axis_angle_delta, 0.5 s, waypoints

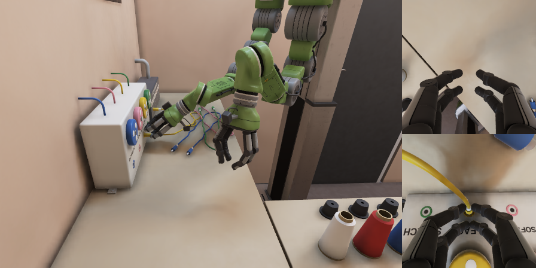R 640 226 67, 80 -1 -59, 1 100 0, 7, tips 19 -12 146, 18 11 146, -18 9 145, -18 -6 145. L 381 544 137, 16 20 -97, 73 -68 -1, 24, tips 18 20 146, 18 -20 147, -18 -20 147, -18 20 146. Base. Camera 507 1031 474, -8 -88 -47, -100 8 2

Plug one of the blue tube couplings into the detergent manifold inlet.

right position: -0.6 0.0 2.0; rotation: 0.04 0.99 0.15 1.6; gripper: 2.5; thumb: 0.0 -0.8 0.1; index: 0.0 0.9 0.1; middle: 0.0 1.1 0.1; ring: 0.0 -1.3 0.1
left position: 0.0 0.0 0.0; rotation: -0.14 0.99 -0.10 0.1; gripper: 2.4; thumb: 0.0 0.0 0.0; index: 0.0 0.0 0.0; middle: 0.0 0.0 0.0; ring: 0.0 0.1 0.0
base: 0.0 0.0 0.0
